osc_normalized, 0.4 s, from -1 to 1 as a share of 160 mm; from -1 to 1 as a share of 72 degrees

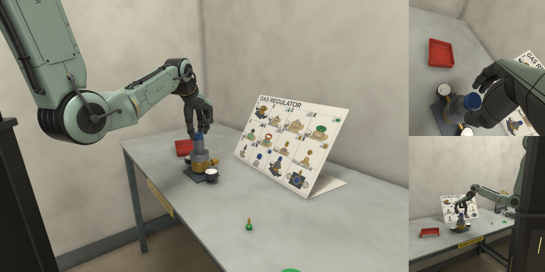R 318 463 975, 0 -1 -100, 46 89 0, 55, tips 19 19 149, 31 93 150, 8 94 150, -14 49 80. Base. Camera 365 -385 1235, -3 95 -31, 100 1 -6

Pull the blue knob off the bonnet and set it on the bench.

[-0.001, 0.000, -0.032, 0.000, 0.000, 0.000, 0.07, -0.004, 0.011, 0.003, -0.001, -0.008, -0.001, 0.000, -0.010, 0.000, 0.000, 0.000, 0.000, 0.000, 0.000, 0.000]
